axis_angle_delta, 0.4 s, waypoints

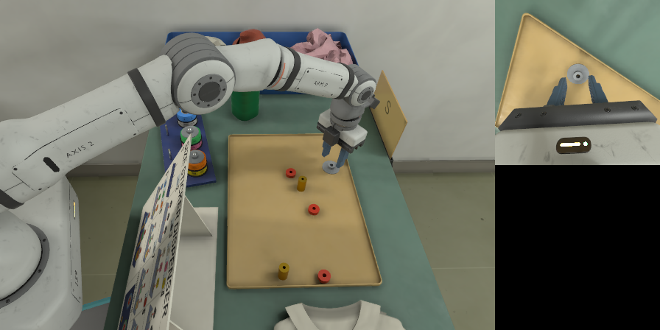R 786 122 44, 0 1 -100, 33 -94 -1, 39. Base. Camera 365 -398 720, 22 62 -75, 95 -32 1

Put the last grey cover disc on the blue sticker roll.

position: 0.3 -0.1 -1.3; rotation: -0.63 -0.77 -0.02 0.5
base: 0.0 0.0 0.0
